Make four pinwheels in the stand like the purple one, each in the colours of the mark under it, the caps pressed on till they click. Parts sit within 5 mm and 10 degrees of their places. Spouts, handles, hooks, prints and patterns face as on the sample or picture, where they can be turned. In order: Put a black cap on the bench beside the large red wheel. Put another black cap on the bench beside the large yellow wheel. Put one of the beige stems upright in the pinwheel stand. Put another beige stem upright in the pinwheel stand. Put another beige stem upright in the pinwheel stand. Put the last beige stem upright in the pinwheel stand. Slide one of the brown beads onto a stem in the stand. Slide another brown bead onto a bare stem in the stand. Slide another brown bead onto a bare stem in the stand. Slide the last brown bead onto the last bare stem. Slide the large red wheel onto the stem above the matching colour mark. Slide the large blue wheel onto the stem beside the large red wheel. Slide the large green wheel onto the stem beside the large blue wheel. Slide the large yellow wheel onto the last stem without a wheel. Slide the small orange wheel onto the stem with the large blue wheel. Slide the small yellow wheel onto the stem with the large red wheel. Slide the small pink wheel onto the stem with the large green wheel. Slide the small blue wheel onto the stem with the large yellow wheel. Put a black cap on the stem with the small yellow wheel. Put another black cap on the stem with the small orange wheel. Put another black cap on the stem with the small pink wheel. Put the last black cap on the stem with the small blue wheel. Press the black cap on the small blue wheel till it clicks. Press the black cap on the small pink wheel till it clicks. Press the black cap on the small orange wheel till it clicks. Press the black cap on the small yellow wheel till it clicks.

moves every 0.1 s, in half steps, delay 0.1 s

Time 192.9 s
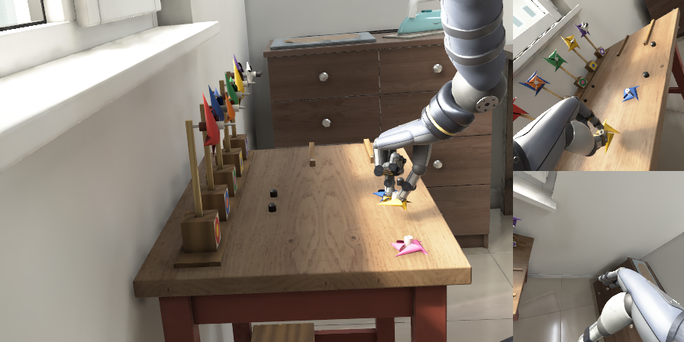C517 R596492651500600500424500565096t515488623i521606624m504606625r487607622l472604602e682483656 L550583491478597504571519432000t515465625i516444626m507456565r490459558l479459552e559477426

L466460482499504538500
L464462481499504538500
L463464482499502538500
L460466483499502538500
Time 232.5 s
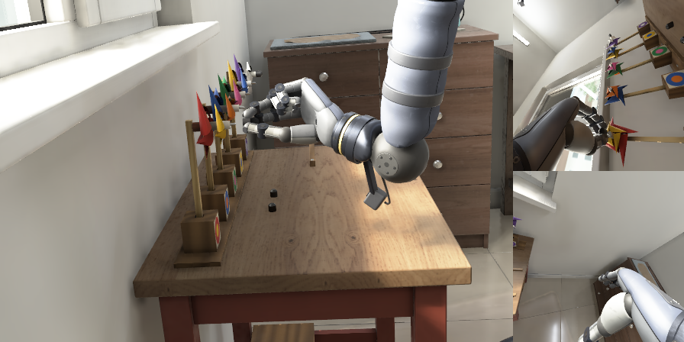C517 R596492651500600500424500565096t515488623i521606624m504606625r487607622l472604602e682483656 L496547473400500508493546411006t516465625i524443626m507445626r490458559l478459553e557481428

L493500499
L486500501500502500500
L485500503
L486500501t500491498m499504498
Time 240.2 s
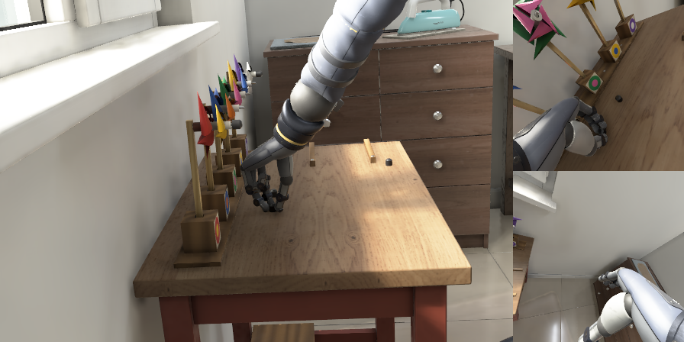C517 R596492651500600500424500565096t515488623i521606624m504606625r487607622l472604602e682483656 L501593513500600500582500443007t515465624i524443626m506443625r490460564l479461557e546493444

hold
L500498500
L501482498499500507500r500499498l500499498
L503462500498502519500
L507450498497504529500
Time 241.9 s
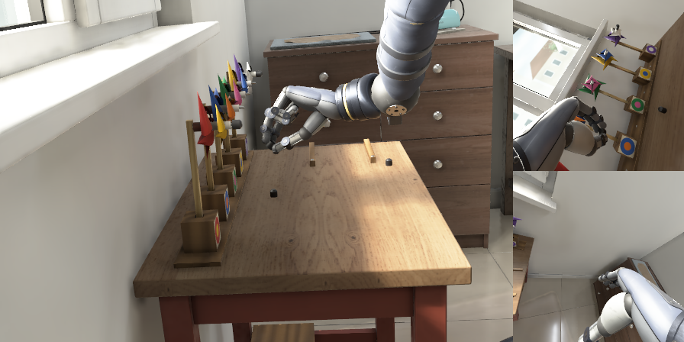C517 R596492651500600500424500565096t515488623i521606624m504606625r487607622l472604602e682483656 L504563508424565499549556433007t515465625i524443625m506443626r490459559l479459553e554489433

L506472489497506539500
L503472490497506539500
L502472491497506539500
L500476490497506539500
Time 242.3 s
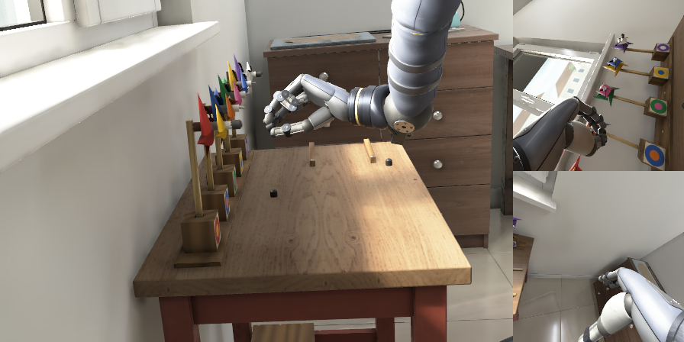C517 R596492651500600500424500565096t515488623i521606624m504606625r487607622l472604602e682483656 L505555506409541502528565429007t514465624i524443625m507443625r490459559l479459553e554491433

L495476491497506539500
L488480493496504536500
L483486496497504532500
L476492498498504524500e492514516
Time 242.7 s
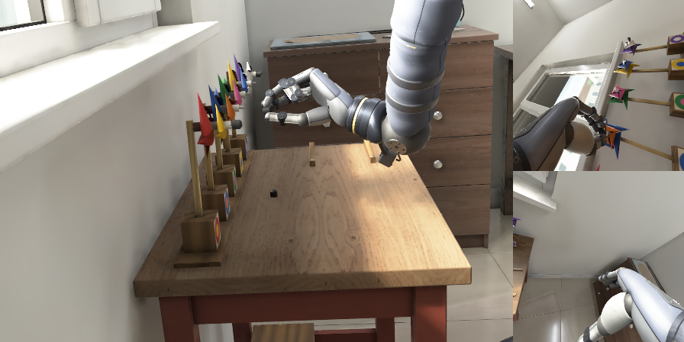C517 R596492651500600500424500565096t515488623i521606624m504606625r487607622l472604602e682483656 L504550504401516505508568427007t514465624i524443625m507443625r490459559l479459553e554495435

L476498501499502517500
L486500501
L496500499
hold
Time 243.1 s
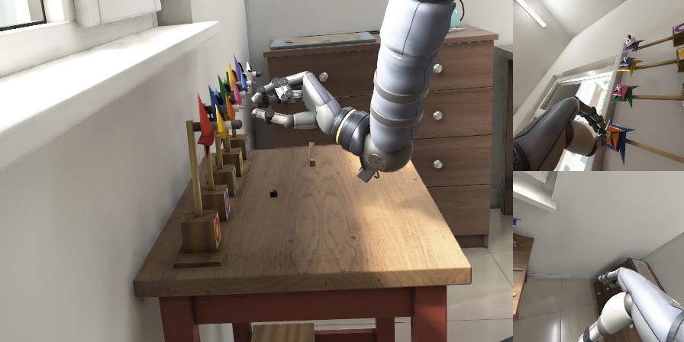C517 R596492651500600500424500565096t515488623i521606624m504606625r487607622l472604602e682483656 L499548504400500507495567426007t514465624i524443625m507443625r490459559l479459553e553497437

hold
L493498502500502500500
L485498503
L483498502498502499500
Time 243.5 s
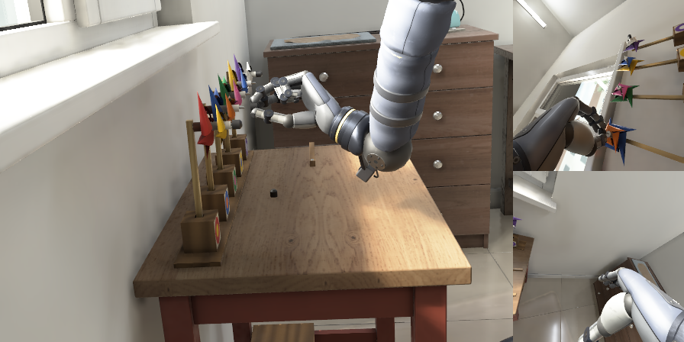C517 R596492651500600500424500565096t515488623i521606624m504606625r487607622l472604602e682483656 L498548504400500508494567426007t514465624i524443625m507443625r490459559l479459553e553497437

L486500501t501494499
L487500500
L490500500
L494500501
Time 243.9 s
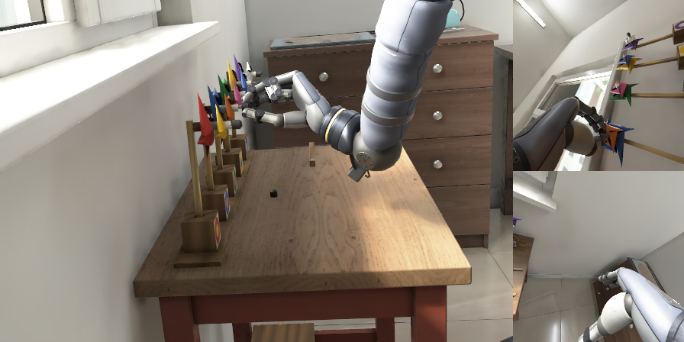C517 R596492651500600500424500565096t515488623i521606624m504606625r487607622l472604602e682483656 L495547504400501509494567426007t514465625i524443625m507443625r490459559l479459553e553497438

hold
hold
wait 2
Lt501495498i500502499m500502499
Lt500498500i500501500m500501500
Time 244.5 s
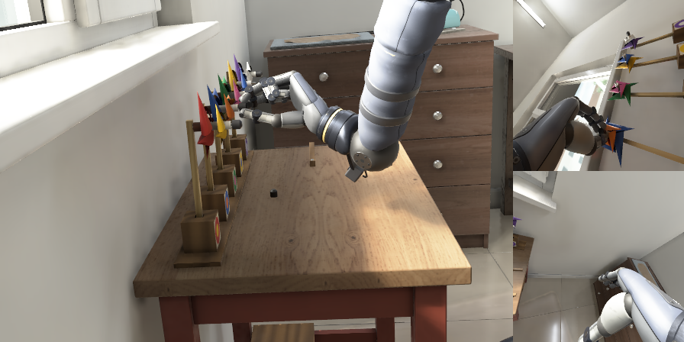C517 R596492651500600500424500565096t515488623i521606624m504606625r487607622l472604602e682483656 L494548504400501509494567426007t515465625i524443625m507443625r490459559l479459553e552497438

Lt500501500i500499500m500499500
Lt500502500i500498500m500498500
Lt500503500i500496500m500496500
Lt500504500i500495500m500495500
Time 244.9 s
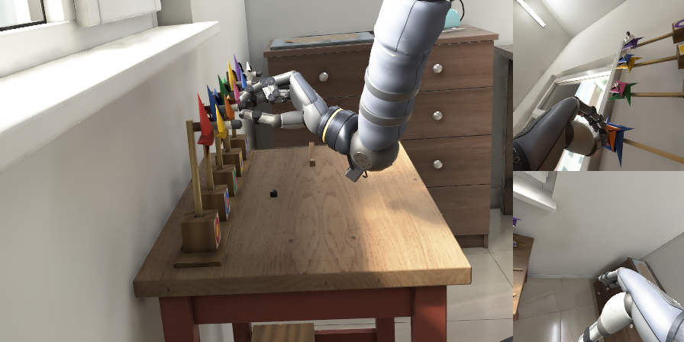C517 R596492651500600500424500565096t515488623i521606624m504606625r487607622l472604602e682483656 L494548504400501509494567426010t515467625i524442625m507441625r490459559l479459553e552497438

Lt500505500i500495500m500495500r500500502l500501502
Lt500503500r500500503l500501504
Lr500500504l500501504
Ll500501504
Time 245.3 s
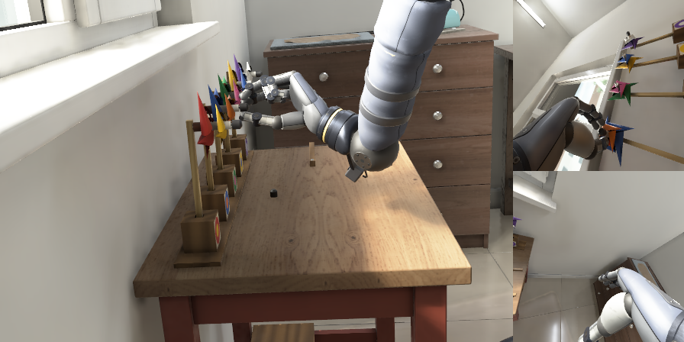C517 R596492651500600500424500565096t515488623i521606624m504606625r487607622l472604602e682483656 L494548504400501509494567426020t515471625i524436625m507436625r491459562l479460556e552497438

Lr499500502
Lr499500502
L506500499501500498500
L527500499502500494500
L548500498502498488500r500501501
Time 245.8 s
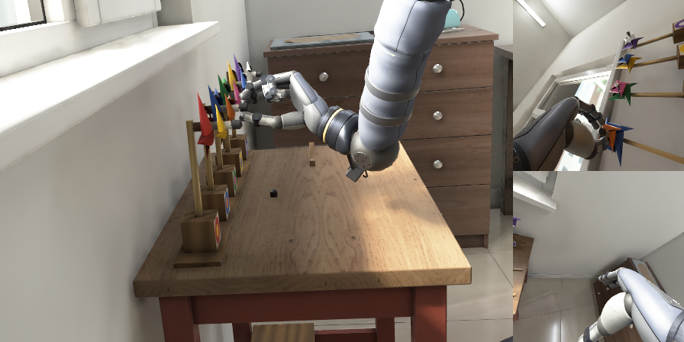C517 R596492651500600500424500565096t515488623i521606624m504606625r487607622l472604602e682483656 L494548504400501509494567426020t515471625i524436625m507436625r490459565l478461559e552497438

L551504504502496478500
L545508511501496470500
L532516518502494466500t500499499
L518518522504494464500
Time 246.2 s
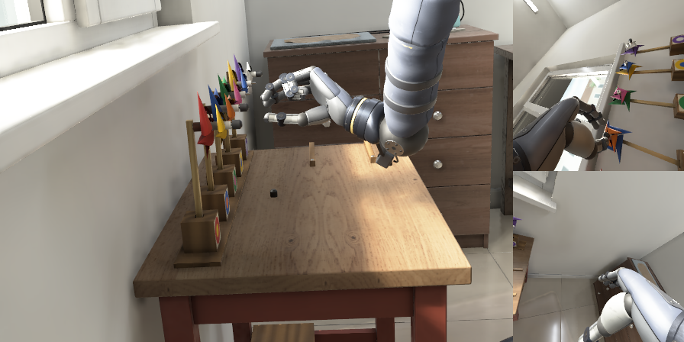C517 R596492651500600500424500565096t515488623i521606624m504606625r487607622l472604602e682483656 L505549505402517506507568427020t515471625i524436625m507436625r490460566l478461559e554494435

L508520525504494464500
L502520525502494466500
L500520526502496466500
L497520526504496464500
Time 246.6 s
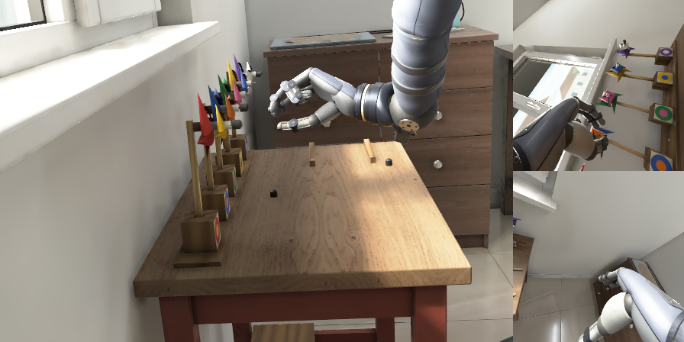C517 R596492651500600500424500565096t515488623i521606624m504606625r487607622l472604602e682483656 L507555510409542502528565429019t515470624i524436625m507436625r490460566l478461559e553492435

L494522526504494464500
L493522528504494464500
L491522526502494466500
L490522525502494466500
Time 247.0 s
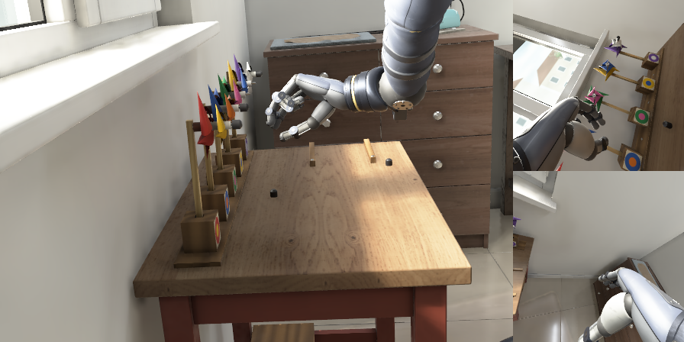C517 R596492651500600500424500565096t515488623i521606624m504606625r487607622l472604602e682483656 L507560516424565500548556433019t515470624i524436625m507436625r490460566l478461559e552492436

L488524527504494464500
L488524527504496464500
L490524525504496464500
L490526525501494464500
